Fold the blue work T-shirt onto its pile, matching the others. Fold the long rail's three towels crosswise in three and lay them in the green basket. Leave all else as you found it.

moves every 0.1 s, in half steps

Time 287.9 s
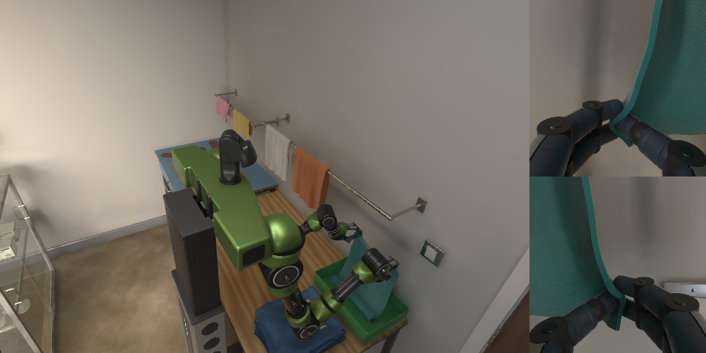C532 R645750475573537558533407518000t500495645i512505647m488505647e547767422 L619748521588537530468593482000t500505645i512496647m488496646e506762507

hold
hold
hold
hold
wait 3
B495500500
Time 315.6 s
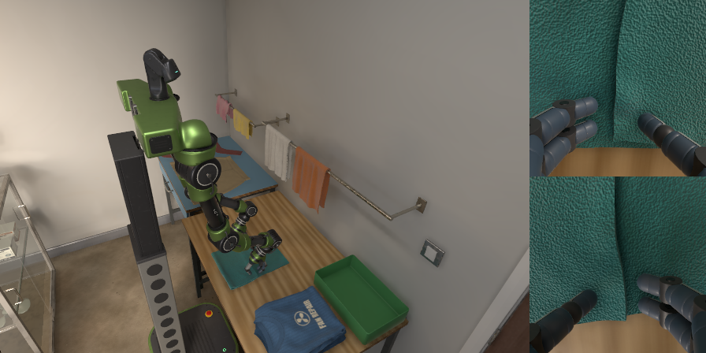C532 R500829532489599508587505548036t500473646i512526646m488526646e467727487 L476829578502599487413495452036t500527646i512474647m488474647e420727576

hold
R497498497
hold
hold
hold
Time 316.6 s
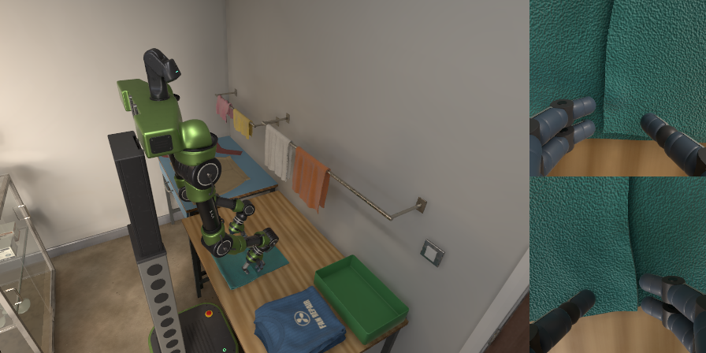C532 R496824530493599508588502548041t500470646i512528647m488529647e461728482 L472824577503599490412498452041t500530646i512472647m488472647e413728574

R456472475502500490500t500497500i500503500m500502500 L454474477507500496500t500502500i500498500m500497500
R449480471500500492500 L446478471506500495500i500498500
R443484468502500493500t500498500i500502500m500502500 L442484469506500495500t500503500i500497500m500498500
R442488466503500494500m500502500 L439488466503500494500m500498500
R439492466503500494500t500498500i500502500m500503500 L438492464503500494500t500503500i500497500m500497500
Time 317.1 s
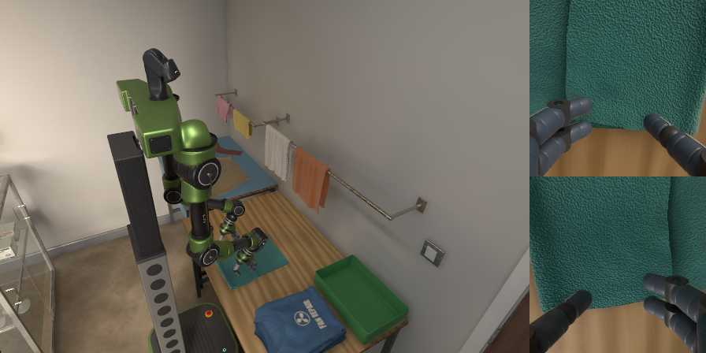C532 R486821523499600509588497548046t500468646i512531647m488531647e449729471 L461821571507600494412503452047t500532646i512469647m488469647e396729570

R439498466503500494500i500502500 L438496464503500494500i500498500m500498500
R438502464503500494500t500497500i500503500m500503500 L438502464503500494500t500502500i500498500m500497500
R439508466503500494500t500498500m500502500 L438508464503500494500m500498500
R442512466503500494500 L438514464503500494500
R448520469505500493500 L443520468503500494500i500499500
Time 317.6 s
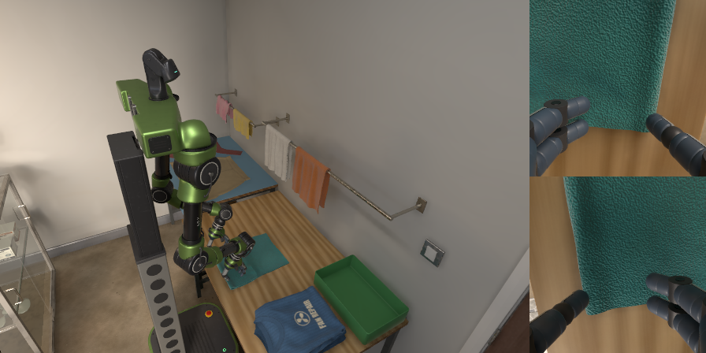C532 R473822517503599511587492548051t500465646i512534647m488534646e440728459 L448822564511599497413508452051t500534646i512467647m488466647e381728569

R453528472 L452528474502500493500
R466536480504500496500 L467536481
R479540489 L479540489
R489538494 L489538494
R496532498t500501500 L496532498t500499500
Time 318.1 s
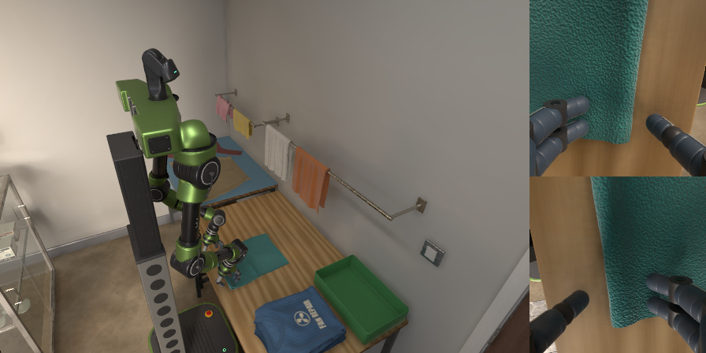C532 R467829513505599513587489548051t500465646i512534647m488534646e439726454 L442829561513599497413511452051t500535646i512466647m488466647e377727570

R500520500t500506499i500496500m500496500 L500520500501500499500t500494499i500504499m500504499
R503510500501500499500t500504500i500497500m500497500 L504510502t500496500i500503500m500503500
R506504503t500507498i500495499m500495499 L504502502503500497500t500493498i500506499m500505499
R506502503502500496500t500516495i500487497m500486497 L506502503502500496500t500484496i500513498m500513498
R506502503t500526490i500479494m500479494 L506502503502500496500t500474491i500521495m500521495
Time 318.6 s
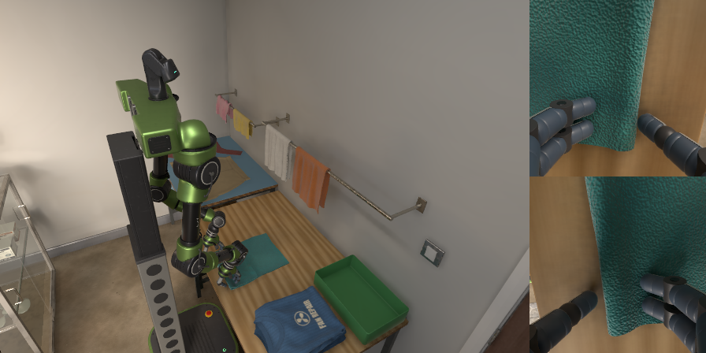C532 R468831514507599514587487548031t500477643i512526645m488526645e439727455 L443831561515599498413513452031t500523643i512475645m488474645e378727570

R506500503502500496500t500527489i500477493m500476493 L506500503t500473489i500523493m500524493
R506500503t500517494i500484496m500483496 L506500503502500496500t500476488i500522492m500523492
R506500503502500496500t500507500i500491499m500491499 L506500503t500488496i500513496m500514496
R504500502503500494500t500502502i500494500m500496501 L504500502503500494500t500495500i500507499m500507499
R504500502505500493500t500502502 L504498502505500493500t500499503i500503501m500503501
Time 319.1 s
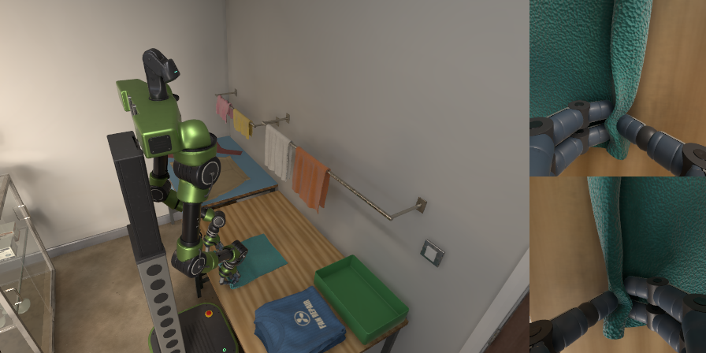C532 R470831515510598515586484548004t500491640i512513643m488512643e439727455 L445831562518598500414516452002t500508639i512488643m488488643e378727570

R504500502505500490500t500502501i500496500m500497500 L504498502505500490500t500501503i500502501m500502501
R504498502508500488500t500503500i500496500m500497500 L506500503508500488500t500499501i500504500m500503500
R504498502508500485500m500496500 L504500504509500483500t500497500i500505499m500504499
R504500502511500482500t500506498i500493498m500494498 L503502503511500482500t500495498i500507498m500506498
R503500503512500478500t500513495i500488496m500489496 L503500503512500478500t500489495i500511496m500510496
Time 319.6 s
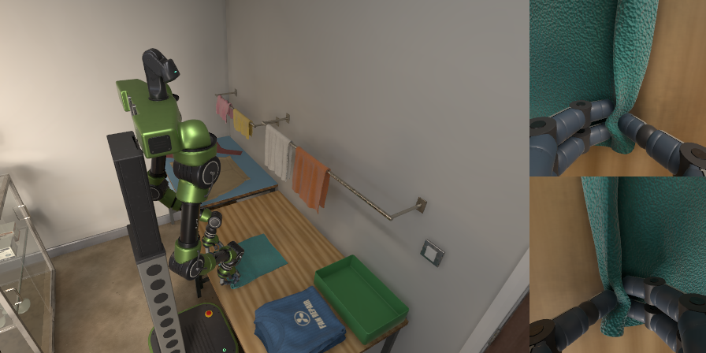C532 R471831515518596520585474547003t500491641i512512644m488511644e438726451 L446831562527596505415526453003t500509641i512488644m488488644e373726572

R504500502515500475500t500517492i500485494m500486494 L504500502515500475500t500486493i500513495m500513495
R504500502517500471500t500523487i500480491m500480491 L503502503517500471500t500478487i500520491m500519491
R503500500517500468500 L503502503517500468500t500478487m500519491
R501500501514500477500t500521488 L501502501513500475500i500520491
R500500500509500486500t500519489i500482492m500482492 Lt500479488i500519491
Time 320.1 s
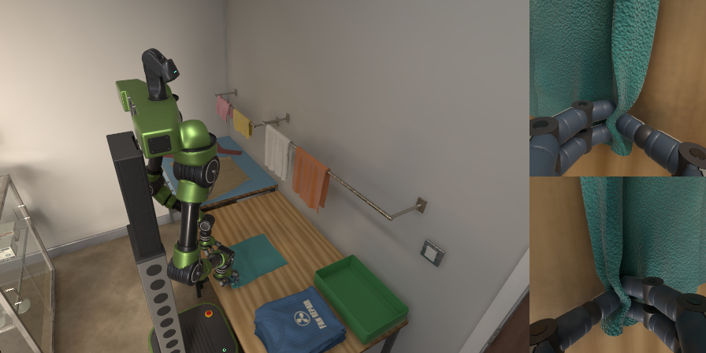C532 R472831516538588531577452543000t500493641i512510644m488510645e439723442 L447831563546588515423548458000t500507641i512490644m488490644e367724577

Rt500518490i500483493m500483492 Lt500480488
Rt500520488i500481491m500481490 L501500501t500479488m500519491
Rt500523486i500479490m500479489 Lt500478487i500520490m500520490
hold
R500500500 Li500521490
Ri500478490m500478489
hold
Ri500478489 Lt500477486
Rt500524486
hold
Rt500524485
Rm500478488
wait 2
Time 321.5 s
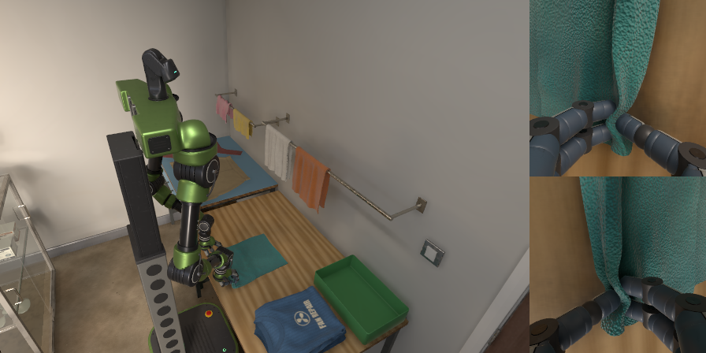C532 R472831516539587532576451542000t500493641i512510645m488510645e440723441 L447831563547587516423549458000t500507641i512490644m488490644e366723578

R504490502501498499500 L503490503503500497500
R508480503502498496500 L507478505503500494500
R511470506503500494500 L511466506503500494500
R514462509505500493500 L512460508503500492500
R518458511506500492500 L515454511505500490500
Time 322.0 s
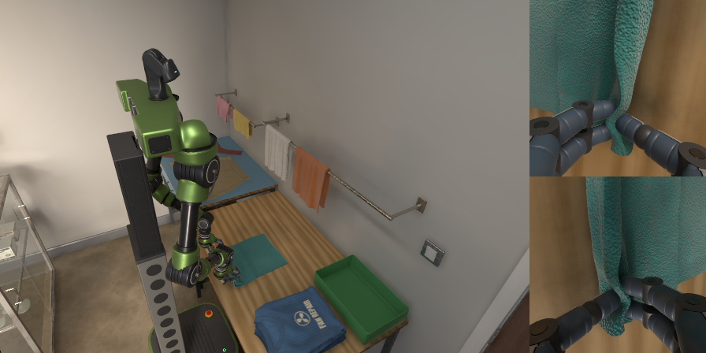C532 R474826517541585534574448541000t500494641i512510645m488510645e439722439 L449825564550585517425553459000t500507641i512490644m488490644e364722579

R521452511506498492500 L518448511505500490500
R525448513508498490500 L522442512506500489500
R528442515506498489500 L528438515505500487500
R533438519508500488500 L532434520506500486500m500521490
R536434522508500488500 L534432523506500486500
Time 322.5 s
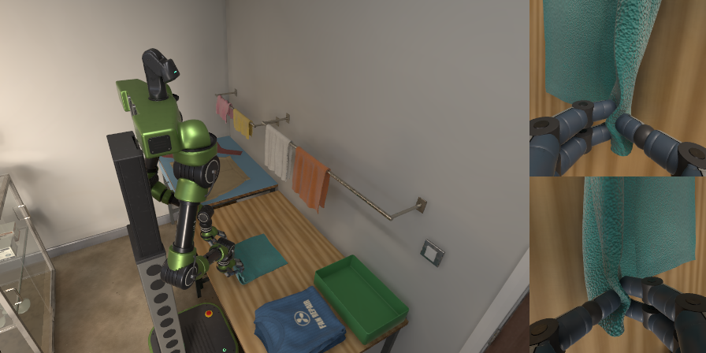C532 R480814520547580538570440539000t500494641i512510645m488510645e436720436 L454812567557580520430560461000t500506641i512490644m488490644e359720579

R544430525509500486500 L541428525509500486500
R548426526508500485500 L548424526508500485500
R552426528508500485500 L551424529509500486500
R554426529508500485500 L554426532508500485500m500521489
R555426531508500485500 L555428531509500486500
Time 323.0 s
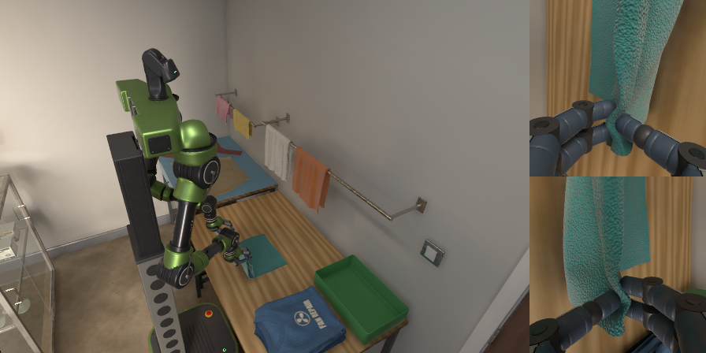C532 R490798526554572543563431536000t500494641i512510645m488510645e432720437 L465797573565572524437569465000t500506641i512490644m488490645e358720575

R558428531508500485500 L558428531509498483500
R558428531508500485500 L557428530509498483500
R558426528508500485500 L557426530508500485500
R557426527508502485500 L557426527509500486500
R557426524509500483500 L558426525509500486500
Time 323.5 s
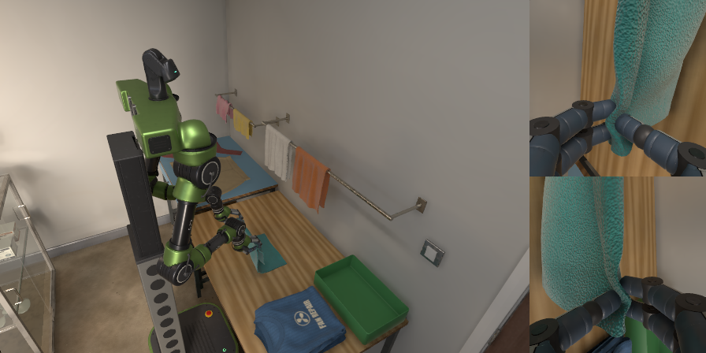C532 R503783532562564546556423532000t500494641i512510645m488510645e430721441 L477781579572563528445577469000t500506640i512490644m488490645e361722572

R559426520509500483500 L558426523509500483500
R560426518509500483500t500523486 L559426520509500483500
R561426517508500485500 L560426516509500483500
R562426514508502485500 L562426514509500486500i500522489
R563428510508502485500 L562428511509498486500
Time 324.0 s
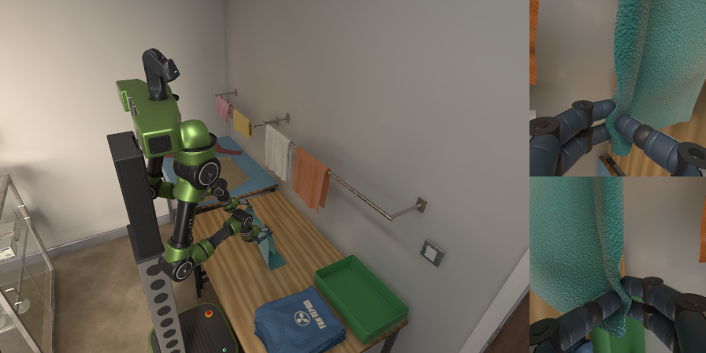C532 R516767536568553550547416527000t500494641i512510645m488510645e430723447 L491765583579553532453585474000t500506640i512490645m488490645e368724571

R563428507508500485500 L563428510508498485500
R565428506509500483500 L565426506509500483500
R564426504509500483500 L564426504509500483500
R562426500509500483500i500477488 L562426500509500483500
R562426497509500483500 L562426497509500483500
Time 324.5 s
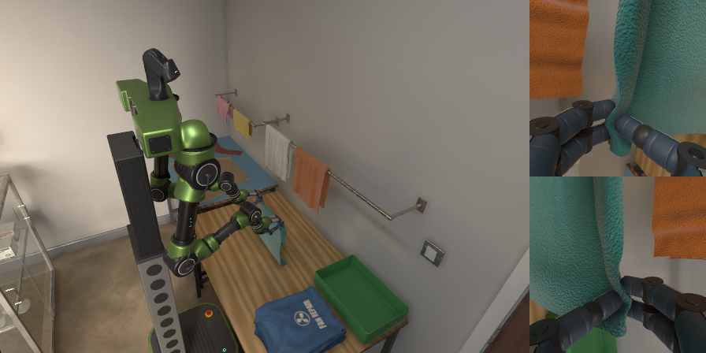C532 R530751537574542553537409521000t500495640i512510645m488510645e431725455 L505750584584541535464591480000t500506640i512490645m488490645e378727571

R563428492509500483500 L564426493509500483500
R566428489509500483500 L564428490508500485500
R566430483508500485500 L564430485508500485500
R566430480508502485500 L563432480508500485500
R562434476508502485500 L561436477509500486500
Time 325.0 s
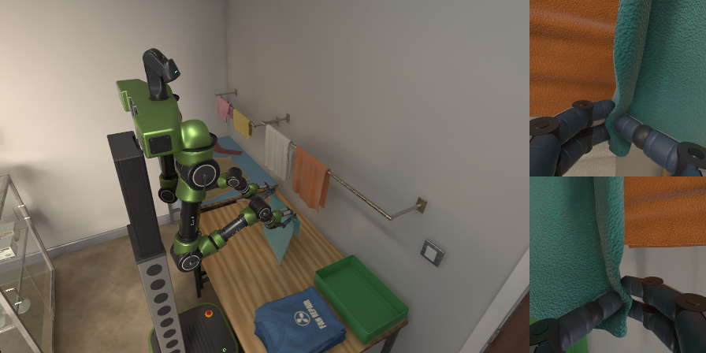C532 R543738535577532555528405516000t500495640i512510645m488510645e435727463 L517736582588531537473595484000t500506640i512490645m488490645e392729571

R558438474508500485500 L558440474509500486500
R554444473509500486500 L555444474508500488500
R551448473508500488500 L549448474508500488500
R547454474506500489500 L545452475506500489500
R541458476505500490500 L539458475506500489500
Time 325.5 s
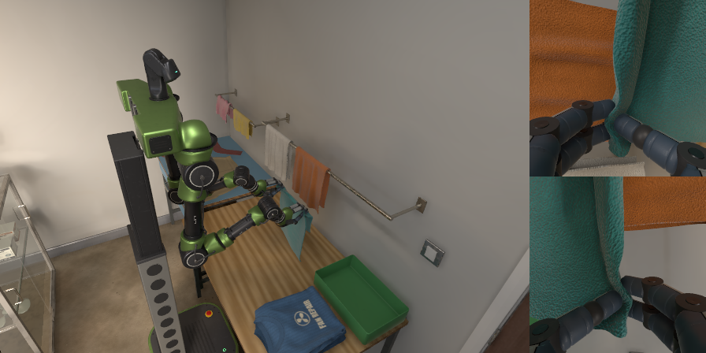C532 R556725529580521557518402510000t500495640i512510645m488510645e440728468 L530724576590520539482598490000t500505640i512490645m488490645e404729569

R536462478505500490500 L536464478505500490500
R532466479505502490500 L532468479503500492500
R528470480503502492500 L526470481503500492500
R522474483503500494500 L521476484503500494500
R513482488502500496500 L513482488
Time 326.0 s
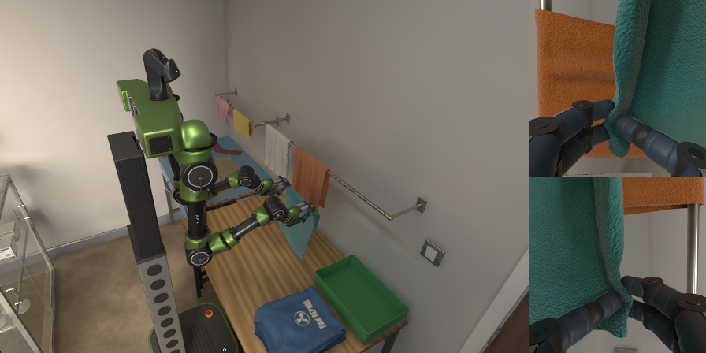C532 R563719525581515557513401508000t500495640i512510645m488510645e444729471 L537717571591514539488599493000t500505640i512490645m488490645e412728567

L506490495
hold
hold
R497498500
hold
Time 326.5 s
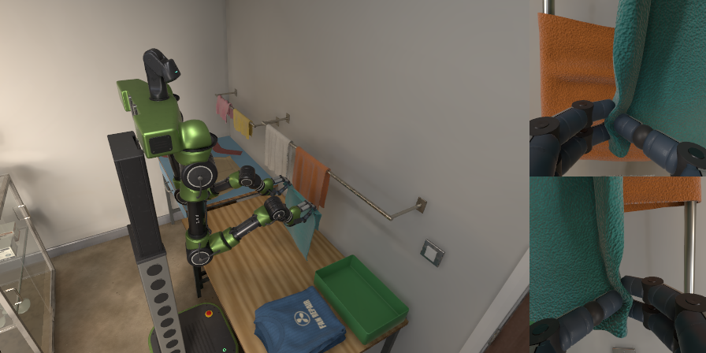C532 R563718524581514557512401508000t500495640i512510645m488510645e445729471 L538717571591514539488599493000t500505640i512490645m488490645e413728567

hold
hold
L496500501
L494500503
hold
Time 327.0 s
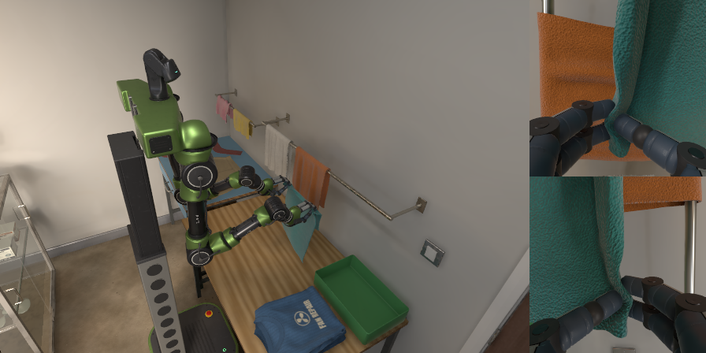C532 R563718524581514557512401507000t500495640i512510645m488510645e445729471 L538717571591514539488599493000t500505640i512490645m488490645e413728567

hold
hold
hold
hold
hold
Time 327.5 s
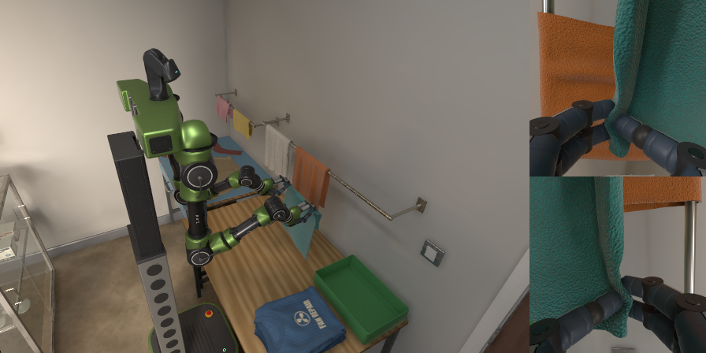C532 R563718524581514557512401507000t500495640i512510645m488510645e445729471 L538717571591514539488599493000t500505640i512490645m488490645e413728567

hold
hold
hold
hold
hold
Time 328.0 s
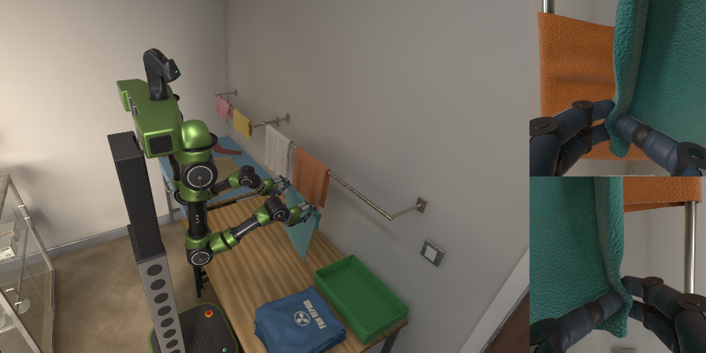C532 R563718524581514557512401507000t500495640i512510645m488510645e445729471 L538717571591514539488599493000t500505640i512490645m488490645e413728567

hold
hold
hold
hold
hold
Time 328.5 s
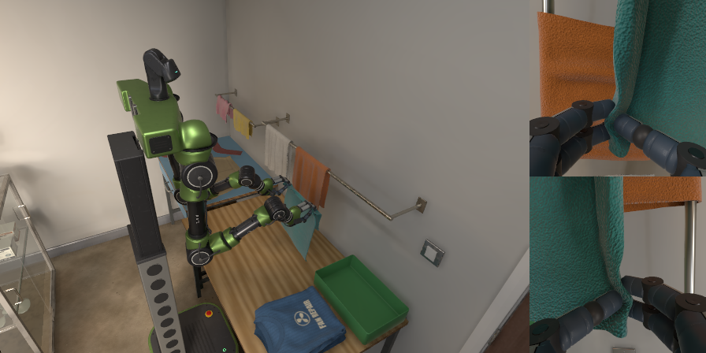C532 R563718524581514557512401507000t500495640i512510645m488510645e445729471 L538717571591514539488599493000t500505640i512490645m488490645e413728567

hold
hold
hold
hold
hold
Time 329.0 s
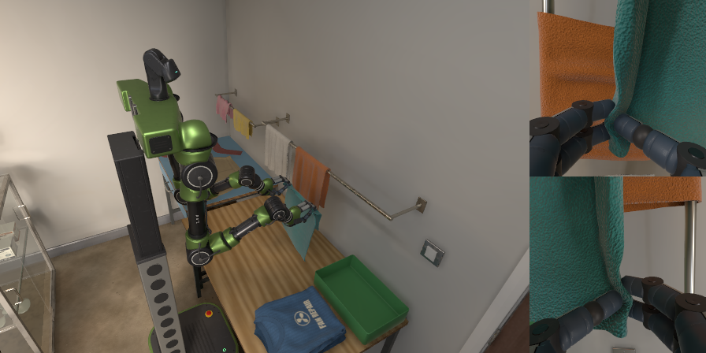C532 R563718524581514557512401507000t500495640i512510645m488510645e445729471 L538717571591514539488599493000t500505640i512490645m488490645e413728567

hold
hold
hold
hold
hold
hold
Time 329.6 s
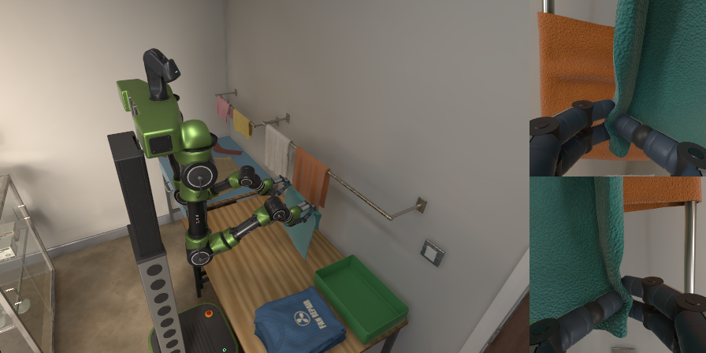C532 R563718524581514557512401507000t500495640i512510645m488510645e445729471 L538717571591514539488599493000t500505640i512490645m488490645e413728567

hold
hold
B501496500
B504488500
L499498499501500499500 B507479500
L505500493 B509470500
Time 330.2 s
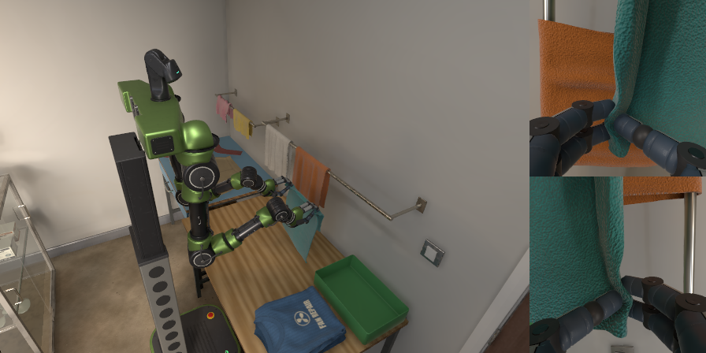C532 R567718521581514557512401508000t500495640i512510645m488510645e449729468 L541717568591514539488599493000t500505640i512490645m488490645e416728564

B512462500
B514454500
B516448500
B518444500
B519442500
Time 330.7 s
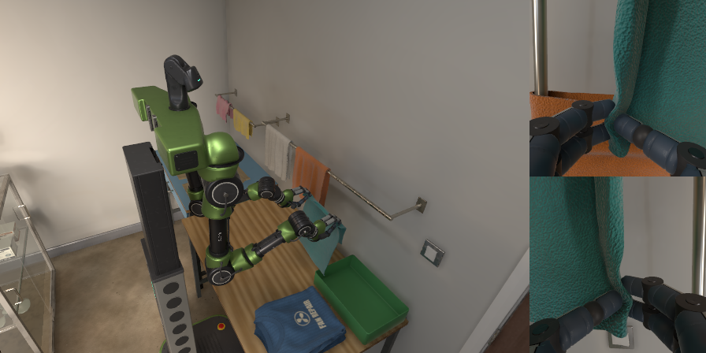C532 R589718500581514557512401508000t500495640i512510645m488510645e468729449 L563717547591513539488599494000t500505640i512490645m488490645e435728545

B519440500
B519440500
B519441500
B518444500
B516448500
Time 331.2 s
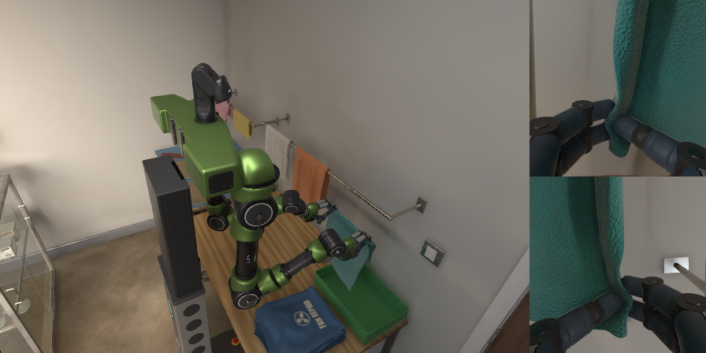C532 R613718476581514557512401507000t500495640i512510645m488510645e493729426 L588717523591513539488599494000t500505640i512490645m488490645e460728522

B514454500
B512461500
B510469500
B507477500
B504486500
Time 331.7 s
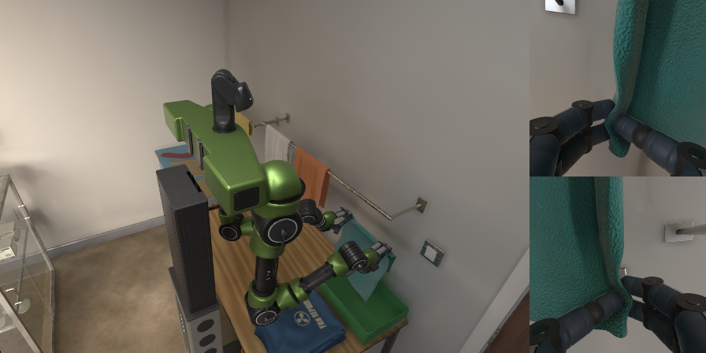C532 R627718463581514557512401507000t500495640i512510645m488510645e507729411 L601717510591514539488599494000t500505640i512490645m488490645e474728507

hold
hold
hold
hold
hold
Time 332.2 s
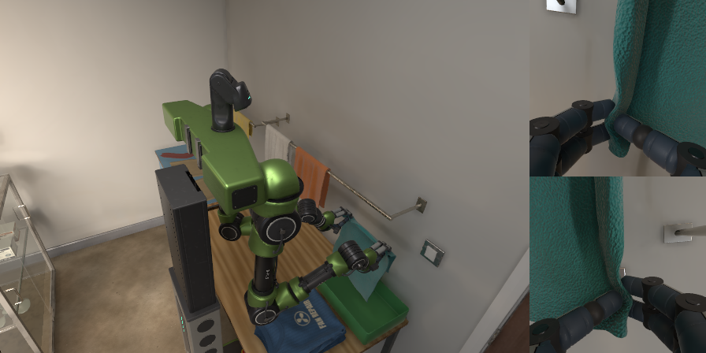C532 R626718464581514557512401508000t500495640i512510645m488510645e508729411 L600717511591513539488599493000t500505640i512490645m488490645e476728506

hold
hold
hold
hold
hold
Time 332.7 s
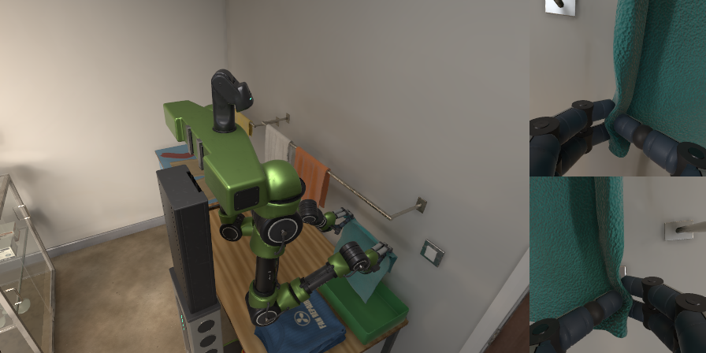C532 R627718463581514557512401507000t500495640i512510645m488510645e509729411 L601717510591513539488599494000t500505640i512490645m488490645e476728506

L496498501
hold
hold
Re507512502 Le507510499
R497496500e511520503 L497496500e510518499
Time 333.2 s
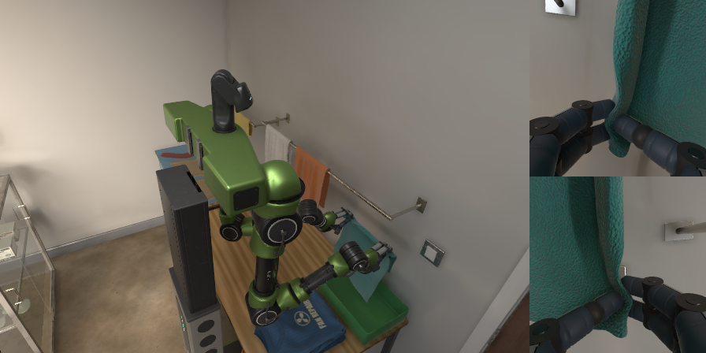C532 R627718463581514557512401507000t500495640i512510645m488510645e509729411 L601717510591513539488599494000t500505640i512490645m488490645e476729506

Re515528505 Le514526498
Re520534507 Le516530496
Re522538507 Le519534497
Re527544508 Le523538495
Re531546510 Le526540496
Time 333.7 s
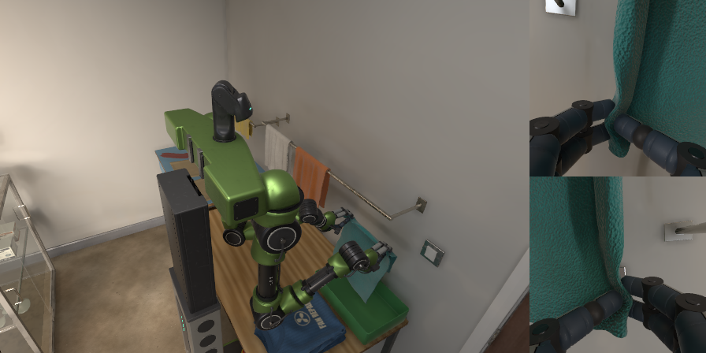C532 R627718464581514557512401507000t500495640i512510645m488510645e512737412 L601717510591513539488599494000t500505640i512490645m488490645e479735506

Re534550510 Le530544494
Re538552512 Le531546493
Re542554513 Le534546493
Re543552515 Le534546493
Re545550513 Le536544492
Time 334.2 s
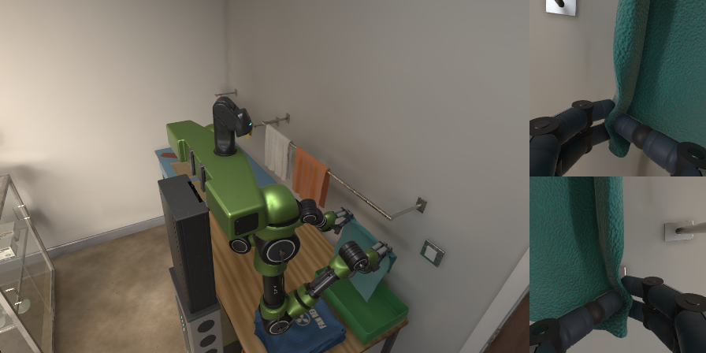C532 R627718464581514557512401508000t500495640i512510645m488510645e520748414 L601717510591513539488599494000t500505640i512490645m488490645e486745504

Re546550515 Le537542493
Re547548514 Le539542492
Re549546515 Le539540492
R497498500e546542515 Le537536493
Re543538515 Le533532494
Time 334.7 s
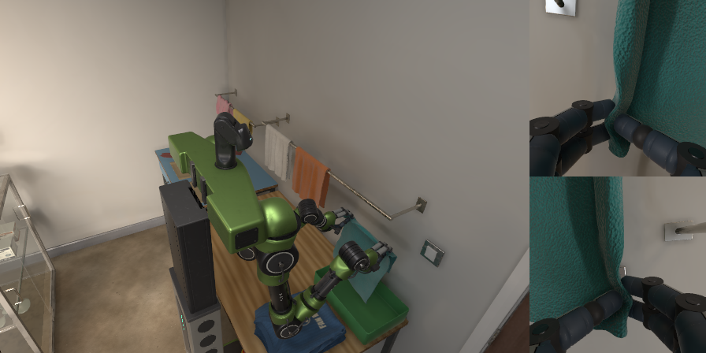C532 R627718464581514557512401507000t500495640i512510645m488510645e530758417 L601717510591514539488599494000t500505640i512490645m488490645e493753502

R497498500e538532512 L496498501e530528494
Re534526510 L496500501e524522497
R497500500e527520508 Le519518497
Re520514507
hold
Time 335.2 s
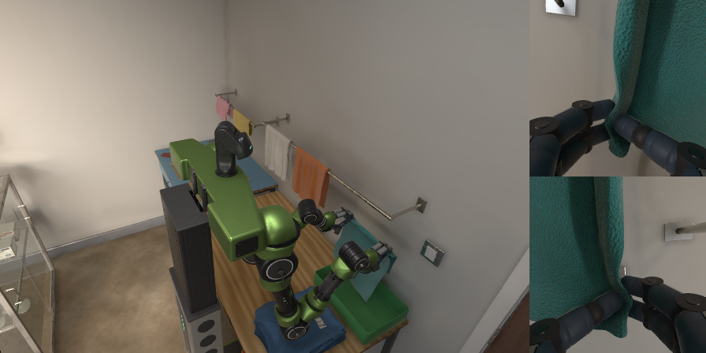C532 R627718463581514557512401507000t500495640i512510645m488510645e536763419 L601717510591513539488599494000t500505640i512490645m488490645e499758501

hold
hold
hold
hold
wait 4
R503502503 L501504504
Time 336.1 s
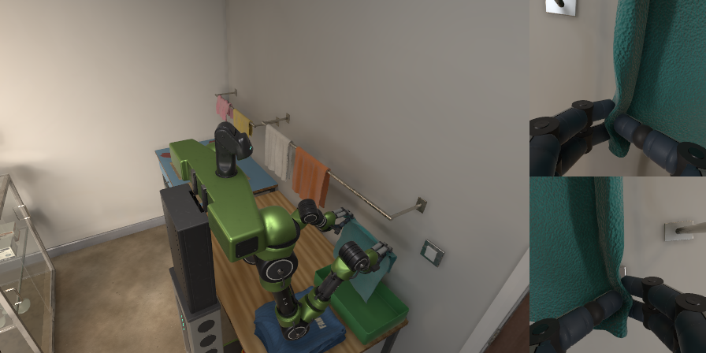C532 R627718463581514557512401507000t500495640i512510645m488510645e537764419 L601717510591513539488599494000t500505640i512490645m488490645e499758501

R508506506499500501500 L507508507499500501500
R512510510 L512514510
R516514512498500504500 L516514512498500504500
R519516515498500504500 L519518515498500504500
R523518517497500506500 L520520517497500506500
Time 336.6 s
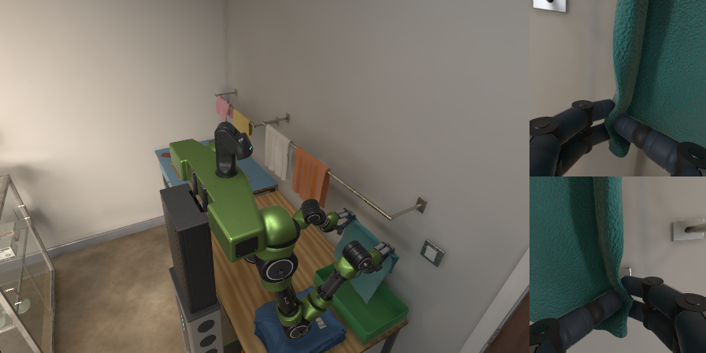C532 R631721466581517557515401508000t500495640i512510645m488510645e538763420 L605720512591516539486599493000t500505640i512490645m488490645e500758502

R525520518497500506500 L525524518497500506500
R527522518497500506500 L526524520497500506500
R529524520497500506500 L529528520495500507500
R532528520497500506500 L530530521495500507500
R533532521495500507500 L533534521494502508500
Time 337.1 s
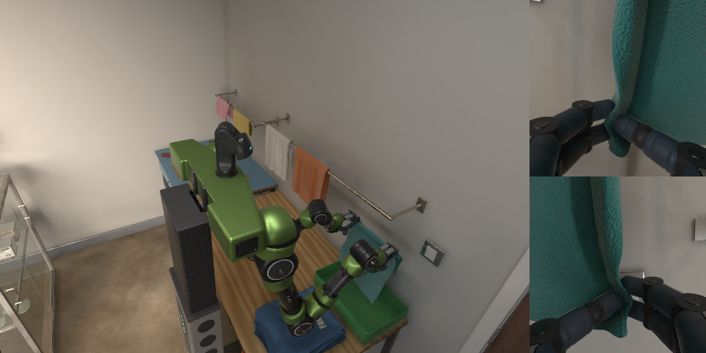C532 R637727470580522556519402511000t500495640i512510645m488510645e542762422 L612726516590522539481598490000t500506640i512490645m488490645e503757504

R536534522495500507500 L533536524494502508500
R537536523494500508500 L536538524494500508500
R537538526495500510500 L537540526494500508500
R538538524494500511500 L538540524495500510500
R538540524494500511500 L538540524494500511500
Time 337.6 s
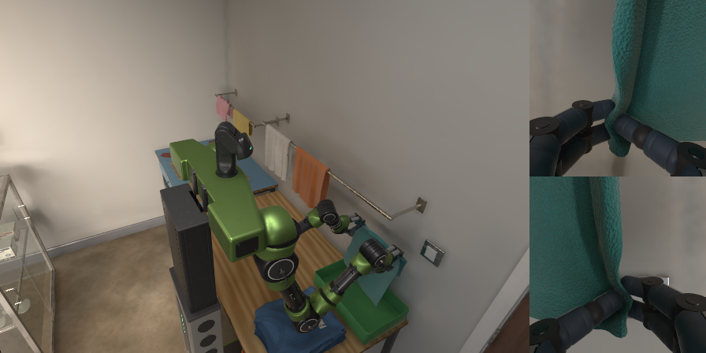C532 R646735475578530555526405514000t500495640i512510645m488510645e546760424 L620735521588529537474596486000t500506640i512490645m488490645e507755507

R537540523494500511500 L537540523494500511500
R534542520494500511500 L533542521494500511500
R525548515492500512500 L525548518492500512500
R515552511492500512500 L516552512492500512500
R504556504491500514500 L504556504491500514500
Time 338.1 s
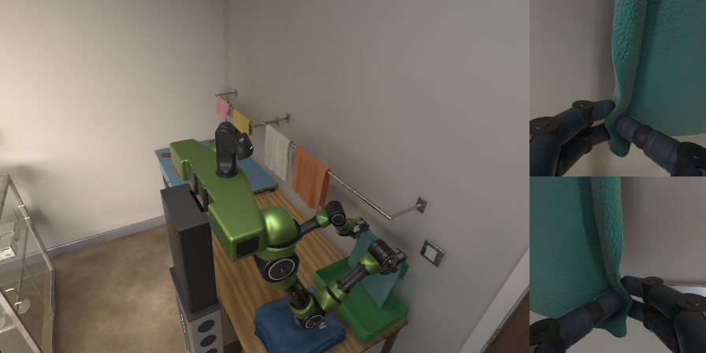C532 R652746478575539554534408519000t500495640i512510645m488510645e551758426 L627746525585539536466592481000t500506640i512490645m488490645e511753509

R494556500491500514500 L494558500491500514500
R487558495491500514500 L485558495492500515500
R482558492491500514500 L479556492492500515500
R475554487492500512500 L474554489492500512500
R468548483492500512500 L470550484492500512500
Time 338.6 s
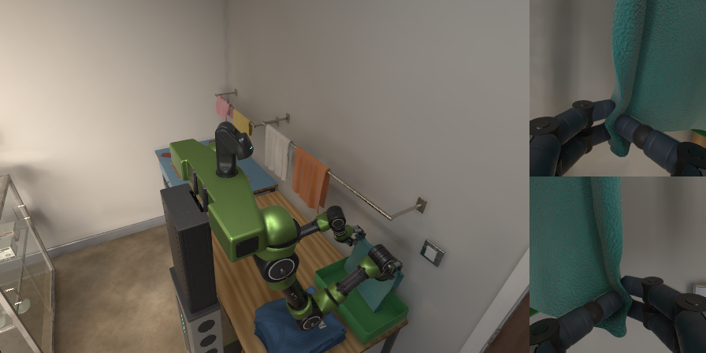C532 R650757477571549551542413524000t500495640i512510645m488510645e549759426 L624757524581548533457587476000t500506640i512490645m488490645e509754509

R463544480494500511500 L463546480494500511500
R459542478494500511500 L459542478494500511500
R457540477495500510500 L456540478494500511500
R456538475495500510500 L456538478492500510500
R456538475495500510500 L454538477495500510500
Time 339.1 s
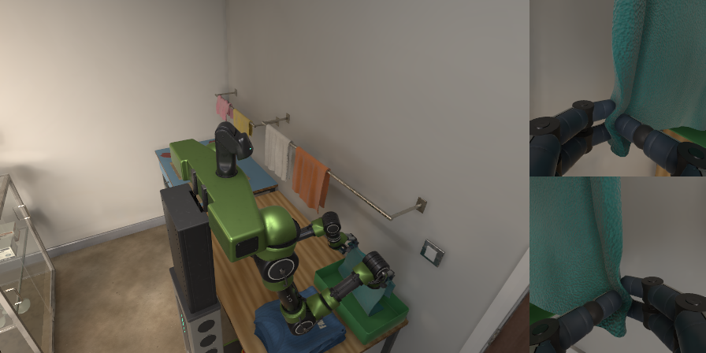C532 R641768472566557549550418528000t500495641i512510645m488510645e542762423 L615768519576557531450582472000t500506641i512490645m488490644e503757508

R456538475494500511500 L454538477495500510500
R457540477494500511500 L457540477495500510500
R457540477492500510500 L459542478492500510500
R459542478492500510500 L459542478494500511500
R460540480494500511500 L460540480494500511500
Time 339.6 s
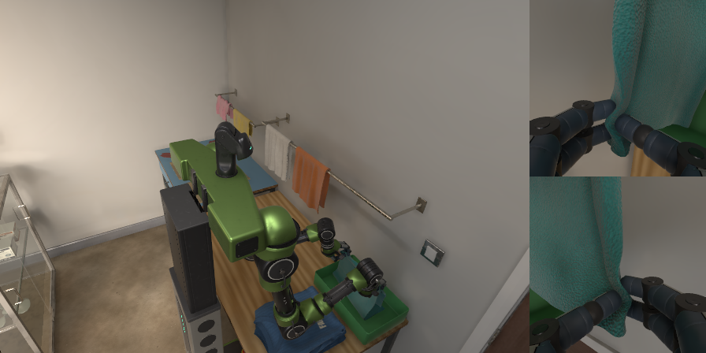C532 R632777467562564546556423531000t500495641i512510645m488510645e535764420 L607777514572563529444577469000t500506641i512490645m488491644e497760508

R461540478494500511500 L460540480494500511500
R463536480494500511500 L463536480492500510500
R464534481494500508500 L465534483494500508500
R468532483494500508500 L467532484494500508500
R471528486495500507500 L471530486497500508500
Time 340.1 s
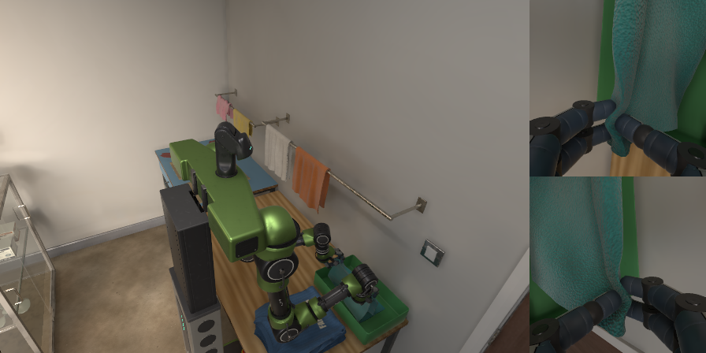C532 R625785463557570544561428534000t500495641i512510645m488510645e529765418 L599785510567569526439572466000t500506641i512490645m488491644e491762507

R474526486495500507500 L472528487497500508500
R475522487495500507500 L475524487495500507500
R478522488497500506500 L476520489495500507500
R479518489497500506500 L479518489
R482516492 L482516492498500504500
